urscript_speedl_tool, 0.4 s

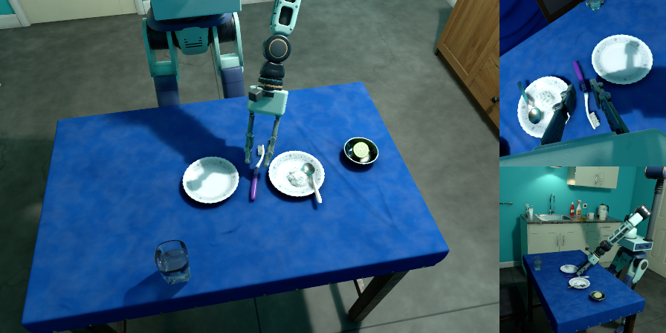R 15 793 608, -16 78 -61, -97 -1 24, 37. Camera 1609, -1 81 59, 100 1 0

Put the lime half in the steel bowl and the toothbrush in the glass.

speedl(in_tool([-0.003, 0.004, 0.006, 0.00, 0.00, 0.02]), a=5)
rq_move(187)
